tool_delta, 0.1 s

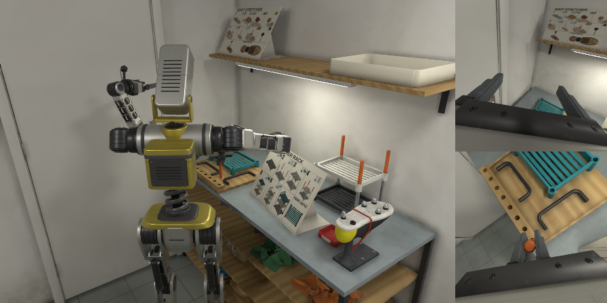R -60 755 1658, -9 87 49, 99 0 17, 15. L -420 339 1735, 47 7 88, 88 7 -47, 110. Base. Camera 914, -1 38 92, 100 3 0

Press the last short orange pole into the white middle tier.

R521534465496500508485 L500500500 B500500500
